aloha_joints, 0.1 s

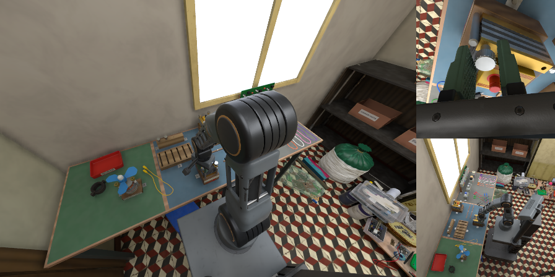R joints -2 7 141 0 33 -122, 340 9 154, -1 0 -100, 83 56 -1, 26. Torso joints 517. Base. Camera 12 134 763, 61 -27 -75, -41 -91 0
[-0.035, 0.114, 2.466, -0.005, 0.569, -2.126, 0.28, 0.517, 0.000, 0.000, 0.000]

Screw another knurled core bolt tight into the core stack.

[-0.032, 0.112, 2.469, 0.004, 0.563, -2.661, 0.28, 0.517, 0.000, 0.000, 0.000]
